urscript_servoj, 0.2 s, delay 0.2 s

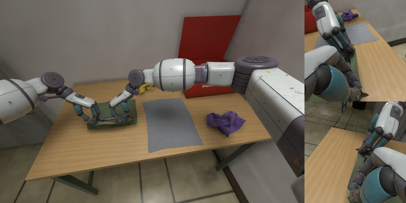R joints 106 32 -98 96 110 -50 -18, 624 66 892, -34 2 -94, 21 97 -6, 0, tips 22 53 151, 30 69 154, 6 68 154. L joints 99 53 -86 89 121 -75 -55, 645 233 893, -35 1 -94, -2 100 2, 0, tips 21 -54 151, 29 -69 154, 6 -66 153. Torso joints 461. Base. Head -12 45. Camera 206 -17 1421, 69 -15 -71, -21 -98 0
servoj([1.8542, 0.5595, -1.7055, 1.6839, 1.9205, -0.8814, -0.3103]) # right
rq_move(255) # right
set_thumb([0.022, 0.053, 0.151]) # right
set_index([0.030, 0.069, 0.154]) # right
set_middle([0.006, 0.068, 0.154]) # right
servoj([1.7204, 0.9302, -1.5053, 1.5540, 2.1160, -1.3078, -0.9524]) # left
rq_move(255) # left
set_thumb([0.021, -0.054, 0.151]) # left
set_index([0.029, -0.069, 0.154]) # left
set_middle([0.006, -0.066, 0.153]) # left
set_torso([0.461])
set_base([0.000, 0.000, 0.0000])
set_head([-0.2114, 0.7861])

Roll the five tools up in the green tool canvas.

servoj([1.8056, 0.4742, -1.6474, 1.4198, 2.1219, -1.0712, -0.4463]) # right
set_thumb([0.024, 0.074, 0.142]) # right
set_index([0.029, 0.053, 0.147]) # right
set_middle([0.007, 0.061, 0.150]) # right
servoj([1.7349, 0.7654, -1.5218, 1.2639, 2.2000, -1.4954, -0.9642]) # left
set_thumb([0.025, -0.075, 0.142]) # left
set_index([0.029, -0.052, 0.147]) # left
set_middle([0.007, -0.061, 0.150]) # left
set_base([0.000, 0.000, -0.0001])
